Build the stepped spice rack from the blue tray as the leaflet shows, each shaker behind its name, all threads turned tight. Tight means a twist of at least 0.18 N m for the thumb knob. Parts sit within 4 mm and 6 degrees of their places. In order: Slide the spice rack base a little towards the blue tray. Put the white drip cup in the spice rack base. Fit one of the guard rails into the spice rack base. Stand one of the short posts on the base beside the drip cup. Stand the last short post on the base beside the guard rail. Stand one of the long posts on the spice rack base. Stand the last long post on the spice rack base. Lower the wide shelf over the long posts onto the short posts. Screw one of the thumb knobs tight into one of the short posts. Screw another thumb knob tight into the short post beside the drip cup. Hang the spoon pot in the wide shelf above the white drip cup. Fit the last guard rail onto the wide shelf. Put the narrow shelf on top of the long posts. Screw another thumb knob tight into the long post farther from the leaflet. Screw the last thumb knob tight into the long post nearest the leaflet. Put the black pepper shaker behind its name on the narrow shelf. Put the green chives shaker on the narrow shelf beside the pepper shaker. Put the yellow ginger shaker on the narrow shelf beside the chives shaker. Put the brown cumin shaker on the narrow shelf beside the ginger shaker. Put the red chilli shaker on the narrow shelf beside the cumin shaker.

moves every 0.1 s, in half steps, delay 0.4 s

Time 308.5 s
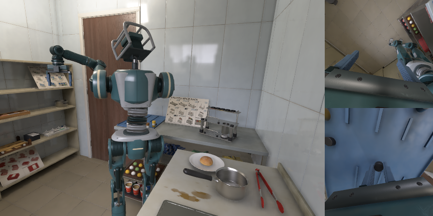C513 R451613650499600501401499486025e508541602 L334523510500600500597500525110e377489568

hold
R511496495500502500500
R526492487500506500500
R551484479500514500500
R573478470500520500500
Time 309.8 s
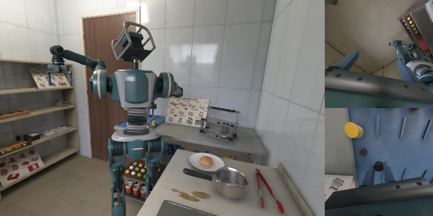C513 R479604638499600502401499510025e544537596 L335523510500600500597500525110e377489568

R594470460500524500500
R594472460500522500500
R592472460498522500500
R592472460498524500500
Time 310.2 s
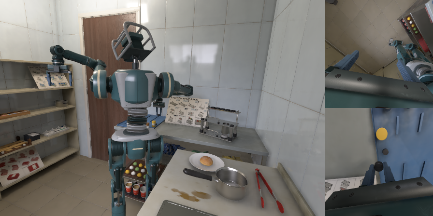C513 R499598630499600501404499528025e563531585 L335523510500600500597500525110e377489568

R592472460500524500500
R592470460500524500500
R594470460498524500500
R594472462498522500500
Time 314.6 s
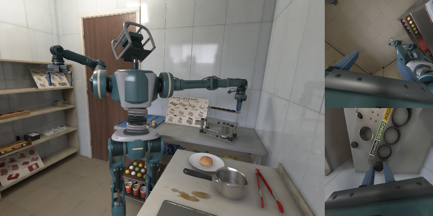C513 R656566563500600502509498600025e588513531 L334523510500600500597500525110e377489568

R502504500500586500500
R500504500500604500500
R500504500500604500500
R500504500500606500500
R502504502500606500500
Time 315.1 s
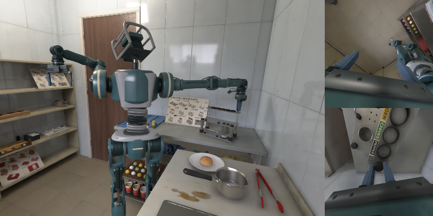C513 R657566563500600502530498595025e588513531 L334523510500600500597500525110e377489568

R502504500500606502500
R502504500500604502500
R500504502500604500500
R500504500500606500500
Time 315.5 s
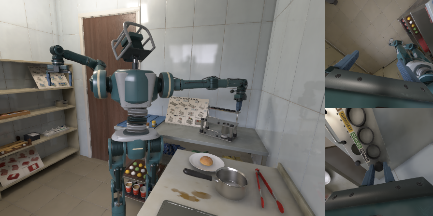C513 R656566563500600502588499547025e588513530 L335523510500600500597500525110e377489568

R500504500500606500500
R502504500500606500500
R502504500500606500500
R502504500500606500500
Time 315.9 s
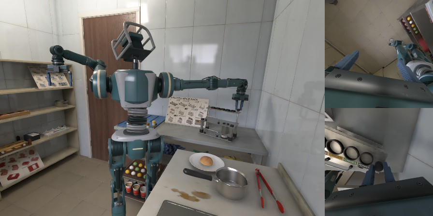C513 R656566563500600502596500473025e588513531 L334523510500600500597500525110e377489568

R502504500500606500500
R502504500500606500500e501496504
R502504500500604500500
R502504500500604500500
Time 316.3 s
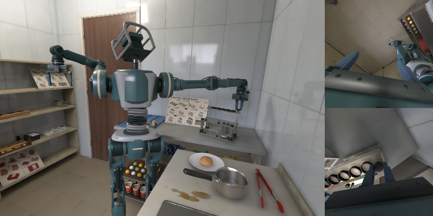C513 R656566563500600502549501413025e588513531 L334523510500600500597500525110e377489568

R502504500500606500500
R502504500500606500500
R502504500500606500500
R502504500500606500500
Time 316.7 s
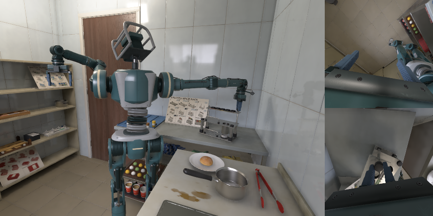C513 R656566563500600502474502403025e588513531 L334523510500600500597500525110e377489568

R502504500500606500500
R500504500500606500500
R500504500500604500500e500492498
R502504500500604500500
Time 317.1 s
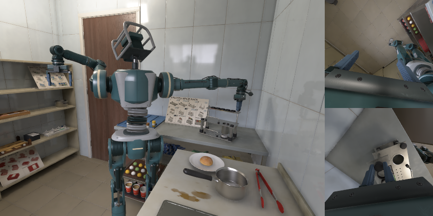C513 R656566563500600502414501449025e588513532 L334523510500600500597500525110e377489568

R502504500498606500500
R502504500498600500500
R500504500500562500500
R500504500500524500500
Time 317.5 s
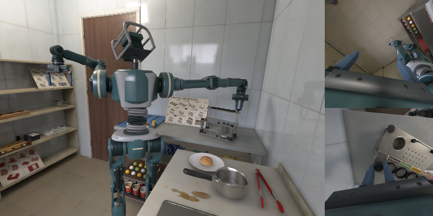C513 R656566563500600502403499524025e588512531 L335523510500600500597500525110e377489568

hold
hold
R502504500500454500510
R502504500500408500506
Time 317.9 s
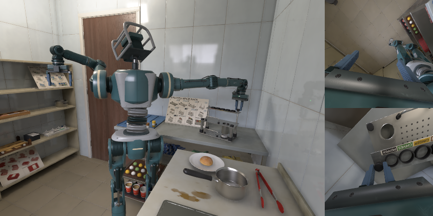C513 R656566563500600502431498572025e588511531 L335523510500600500597500525110e377489568

R500504500500390500500
R500500500500390500500
R500498500500390500500
R500498500500390500500
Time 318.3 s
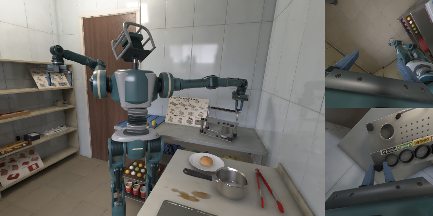C513 R657567563500600502417499556030e588512531 L335523510500600500597500525110e377489568

R500500500500390500500
R500500500500390500500
R500500500500388500500
R500500502500388500500
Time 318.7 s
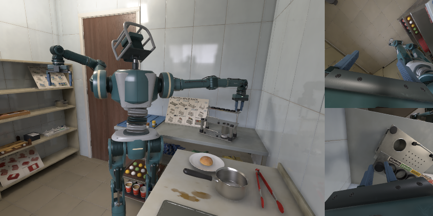C513 R657567563500600502405500467031e588512531 L335523510499600500597500525110e377489568

R500500502500390500500
R500500500500390500500
R500500498500390500500
R500500498500390500500
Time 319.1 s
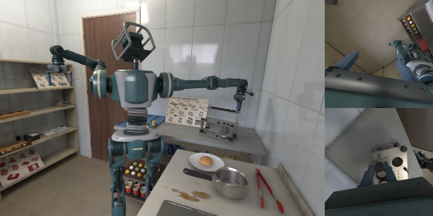C513 R657567563500600502451501413031e588513531 L335523510499600500597500525110e377489568

R500500500500390500500
R500500500500390500500
R500500500500390500500
R500500500500390500500
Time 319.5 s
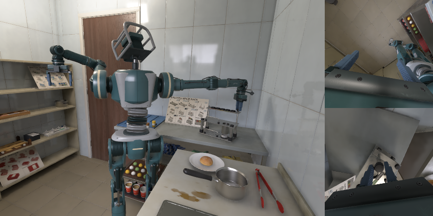C513 R657567563500600502540502408031e588513531 L335523510499600500597500525110e377489568

R500500500500390500500e500494502
R500500502500390500500
R500500500498390500500
R500500500500390500500
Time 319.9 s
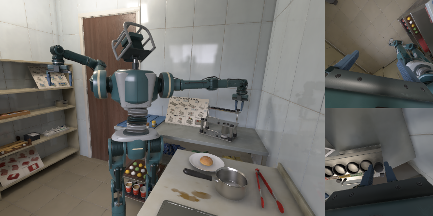C513 R657567563500600502590501457031e588514531 L335523510499600500597500525110e377489568

R500500500500390500500
R500500500500388500500
R500500500500388500500
R500500500500390500500
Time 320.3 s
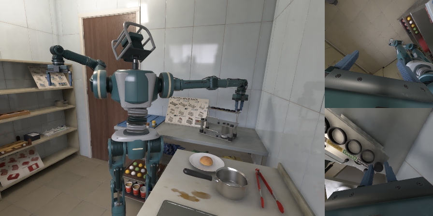C513 R657567563500600501593500537031e588513531 L335523510499600500597500525110e377489568

R500500500500390500500
R500500500500398500500
R500500500500436500500
R500500500500476500500
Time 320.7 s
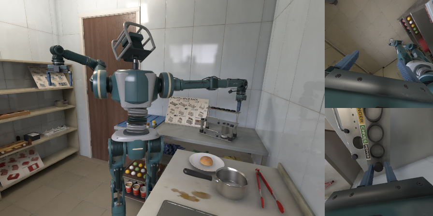C513 R657567563500600502536499593031e588514531 L335523510499600500597500525110e377489568

hold
hold
R500500500500546500488
R500500500500592500500
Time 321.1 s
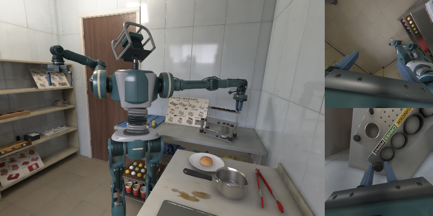C513 R657567563500600501478499598031e588514531 L335523510499600500597500525110e377489568

R500500500500610500500
R500500500500610500500
R500500500500610500500
R500500500500610500490
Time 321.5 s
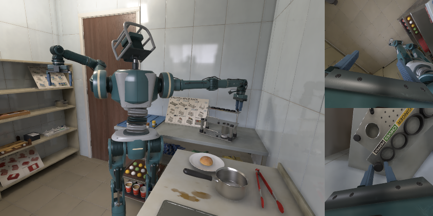C513 R657567563500600501500499600025e588514531 L335523510499600500597500525110e377489568

R500500500500612500500
R500500500500612500500e500490502
R500500500500610500500
R500500500500610500500
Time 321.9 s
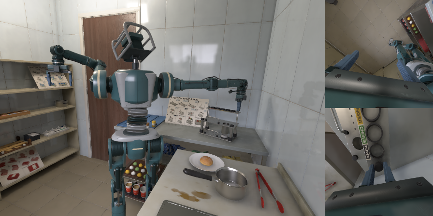C513 R657567563500600502573499568025e588514531 L335523510499600500597500525110e377489568

R500500502500610500500
R500500500500610500500
R500500500500610500500
R502500500500612500500
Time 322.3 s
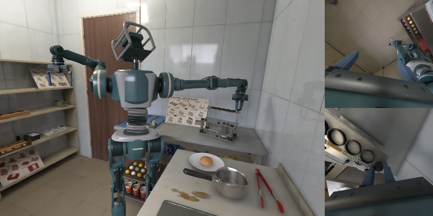C513 R657567563500600502600501493025e588513531 L335523510499600500597500525110e377489568

R502500500500612500500
R500500500498610500500
R500500500498610500500
R500500500500610498500
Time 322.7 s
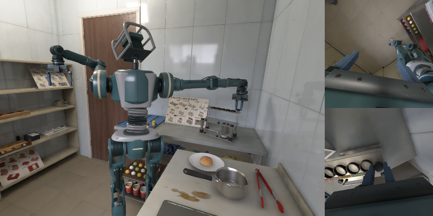C513 R656567563499600502563502422025e588513532 L335523510499600500597500525110e377489568

R500500498500610498500
R502500498500610500500
R502500498500612500500
R502500500498612500500
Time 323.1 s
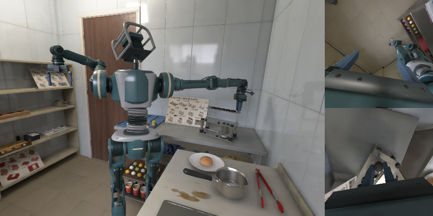C513 R656567563499600502485502401025e588513531 L335523510499600500597500525110e377489568

R500500498500610500500
R500500498500610500500
R500500498500610500500
R500500500498612500500
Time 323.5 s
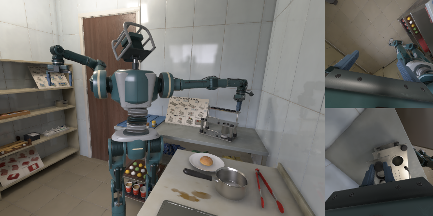C513 R656567563500600502418501443025e588513532 L335523510500600500597500525110e377489568

R500500500500612500500e502492502
R500500500500602500500
R500500498500564500500
R500500500500524500500
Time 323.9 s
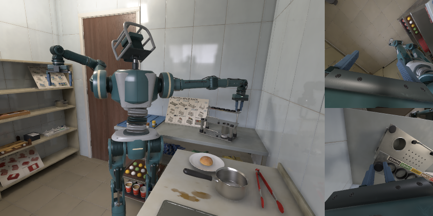C513 R657567563500600502402499522025e588512531 L335523510499600500597500525110e377489568

hold
hold
R500500500500454500510
R500500500500408500506
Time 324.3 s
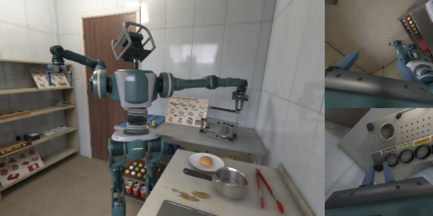C513 R657567563500600502431499573025e588511531 L335523510499600500597500525110e377489568

R500500500500390500500
R500500500500390500500
R500500500500390500500
R500500500500390500500
